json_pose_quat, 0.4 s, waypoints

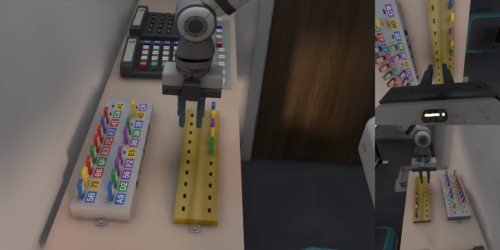R 561 54 85, 1 0 -100, -100 -5 -1, 23. Camera 498 773 636, 8 -78 -62, -99 -12 3
{"arm": {"position": [0.561, 0.054, 0.085], "rotation": [0.004, -0.726, 0.688, -0.002], "gripper": 0.023}}

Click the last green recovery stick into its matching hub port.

{"arm": {"position": [0.516, 0.034, 0.056], "rotation": [0.002, -0.726, 0.688, -0.001]}}
